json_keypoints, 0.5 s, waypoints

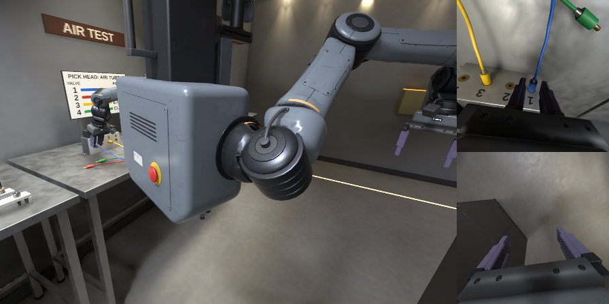R 531 -408 297, 0 0 -100, 0 100 0, 94. L -27 862 67, -15 33 -93, -92 -40 0, 30. Base. Camera -246 -418 470, 66 67 -35, 73 -68 7
{"right": {"points": [530.5, -408.1, 417.0, 530.5, -465.1, 297.0, 530.5, -351.1, 297.0]}, "left": {"points": [-9.8, 822.1, 178.4, -50.1, 852.2, 66.7, -4.8, 872.2, 66.7]}, "base": [0.0, 0.0, 0.000]}

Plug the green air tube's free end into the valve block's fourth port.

{"right": {"points": [530.7, -408.0, 417.1, 530.7, -465.0, 297.1, 530.7, -351.0, 297.1]}, "left": {"points": [5.4, 798.8, 212.5, -41.8, 815.4, 100.6, -4.5, 848.0, 100.7]}}
